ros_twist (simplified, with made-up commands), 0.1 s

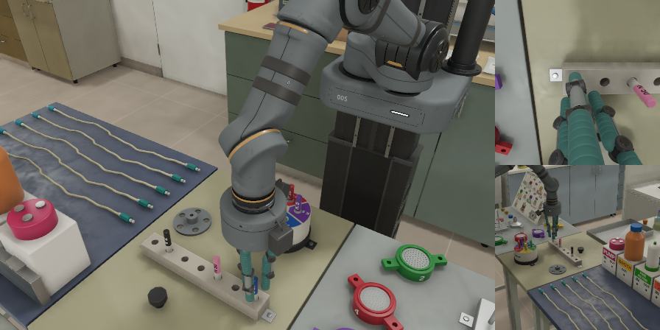R 581 20 71, 0 1 -100, 71 -71 0, 26. Camera 952 271 657, -66 -47 -59, -57 82 -1

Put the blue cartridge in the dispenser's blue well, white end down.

twist: {linear: {x: 0.000, y: 0.000, z: 0.000}, angular: {x: 0.00, y: 0.00, z: 0.00}}
gripper: {position: 0.008}
